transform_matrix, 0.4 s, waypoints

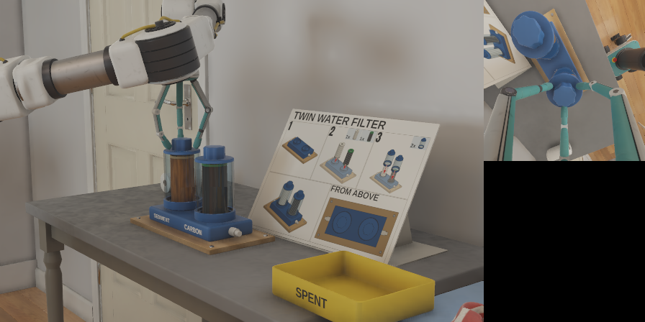R 512 -237 196, 0 0 -100, -47 89 0, 57, tips 0 -35 200, 30 17 199, -30 17 200. Camera -491 -1642 444, 64 75 -17, 76 -65 -1
matrix: -0.885 -0.465 -0.002 0.512 -0.465 0.885 0.000 -0.237 0.002 0.001 -1.000 0.196; gripper: 0.057; thumb: 0.000 -0.035 0.200; index: 0.030 0.017 0.199; middle: -0.030 0.017 0.200

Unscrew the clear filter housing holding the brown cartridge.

matrix: -0.967 -0.254 -0.003 0.511 -0.254 0.967 0.001 -0.237 0.002 0.002 -1.000 0.196; index: 0.029 0.018 0.199; middle: -0.031 0.018 0.200
